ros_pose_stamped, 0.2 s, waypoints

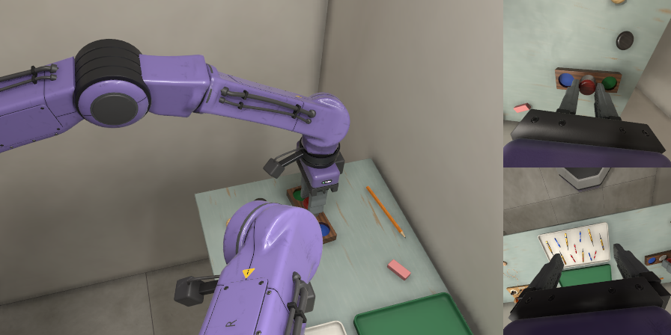R 485 -63 204, 0 0 -100, 0 100 0, 94. L 659 237 58, -1 0 -100, 0 100 0, 31. Camera 403 -309 807, 16 65 -74, 97 -25 -1
right_pose: {position: {x: 0.4852, y: -0.0630, z: 0.2038}, orientation: {x: 0.000, y: 1.000, z: 0.000, w: 0.000}}
right_gripper: {position: 0.0940}
left_pose: {position: {x: 0.6588, y: 0.2374, z: 0.0583}, orientation: {x: 0.000, y: -1.000, z: 0.000, w: 0.003}}
left_gripper: {position: 0.0309}

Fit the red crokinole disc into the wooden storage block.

right_pose: {position: {x: 0.4847, y: -0.0632, z: 0.2040}, orientation: {x: 0.000, y: 1.000, z: 0.000, w: 0.000}}
left_pose: {position: {x: 0.6618, y: 0.2380, z: 0.0565}, orientation: {x: 0.000, y: -1.000, z: 0.000, w: 0.000}}
left_gripper: {position: 0.0288}
